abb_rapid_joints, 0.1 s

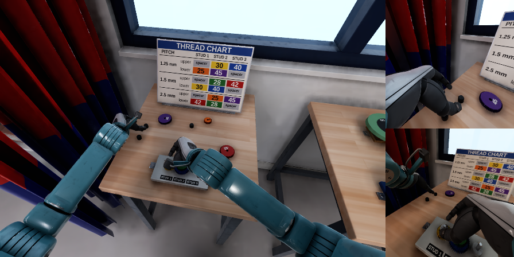R joints 25 11 -49 108 0 -66 76, 465 45 816, 9 57 -82, 99 -15 0, 15, tips 15 25 124, 15 66 125, 7 44 63. L joints 32 18 -32 86 -6 -56 97, 637 173 799, 47 -45 -76, -69 -72 0, 25, tips 15 -19 124, 15 -75 125, 6 -43 74. Torso joints 281. Base. Head -4 50. Camera 155 -5 1331, 64 -4 -77, -7 -100 0
T_ROB_R: MoveAbsJ [24.8,10.6,-48.7,108.3,-0.4,-65.5,75.8], vmax, fine, tool0;
T_ROB_R: g_MoveTo 15.1;
T_ROB_R: Set_thumb [14.7,25.0,123.9];
T_ROB_R: Set_index [15.5,65.7,125.4];
T_ROB_R: Set_middle [6.8,44.4,63.3];
T_ROB_L: MoveAbsJ [32.4,17.6,-31.5,86.4,-5.8,-55.7,97.5], vmax, fine, tool0;
T_ROB_L: g_MoveTo 24.8;
T_ROB_L: Set_thumb [15.1,-19.3,124.4];
T_ROB_L: Set_index [15.4,-74.7,125.4];
T_ROB_L: Set_middle [6.0,-43.4,74.4];
Set_torso [280.6];
Set_base [0.0,0.0,0.0];
Set_head [-4.0,50.0];

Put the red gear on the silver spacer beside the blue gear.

T_ROB_R: MoveAbsJ [25.0,14.1,-47.6,113.4,-0.5,-69.5,79.3], vmax, fine, tool0;
T_ROB_R: g_MoveTo 18.7;
T_ROB_R: Set_thumb [14.9,23.0,123.9];
T_ROB_R: Set_index [15.5,69.8,125.5];
T_ROB_R: Set_middle [5.8,44.4,70.3];
T_ROB_L: MoveAbsJ [32.4,17.6,-31.5,86.5,-5.9,-55.8,97.5], vmax, fine, tool0;
T_ROB_L: g_MoveTo 25.0;
T_ROB_L: Set_thumb [15.3,-19.0,124.4];
T_ROB_L: Set_index [15.3,-74.5,124.7];
T_ROB_L: Set_middle [5.8,-43.5,74.7];
Set_base [0.0,-0.1,0.0];
